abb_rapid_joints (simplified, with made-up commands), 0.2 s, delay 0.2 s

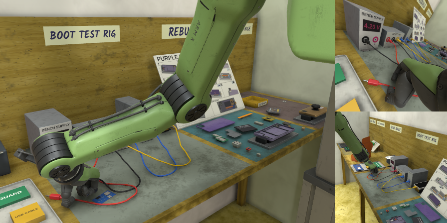R joints -8 32 86 -100 144, 284 -488 -4, 13 -17 -98, -78 -63 1, 8, tips 17 31 107, 18 64 108, 6 43 75, -10 40 67. Torso joints 810. Base. Camera 378 137 426, -47 -83 -32, -87 49 0
MoveAbsJ [-8.1,32.2,85.8,-100.3,143.6], v10, fine, tool0;
g_MoveTo 7.9;
Set_thumb [17.2,30.7,106.7];
Set_index [17.7,63.9,107.8];
Set_middle [6.4,43.2,74.5];
Set_ring [-10.0,40.1,66.6];
Set_torso [810.1];
Set_base [0.0,0.0,0.0];

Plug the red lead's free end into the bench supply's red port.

MoveAbsJ [-6.7,32.4,83.0,-100.3,151.5], v60, fine, tool0;
g_MoveTo 7.7;
Set_thumb [17.3,30.8,105.9];
Set_index [17.1,63.7,108.0];
Set_middle [6.5,43.3,74.3];
Set_ring [-10.0,40.1,66.7];
